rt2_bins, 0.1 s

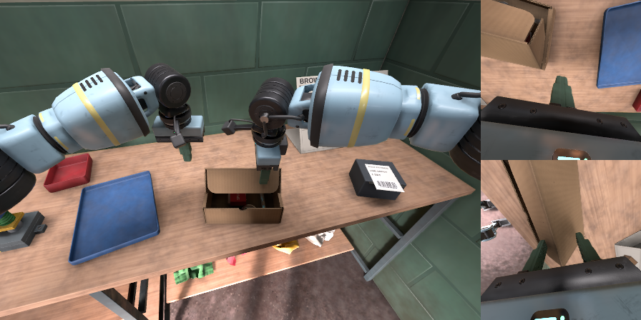R 564 -57 165, 22 0 -98, 98 1 22, 57. L 609 147 173, 14 1 -99, -2 100 0, 0. Base. Head 0 40. Camera 170 0 528, 77 0 -64, 0 -100 0

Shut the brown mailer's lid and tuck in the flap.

0 129 128 125 128 132 128 151 128 128 128 128 128 128 255 128 128 128 128 128
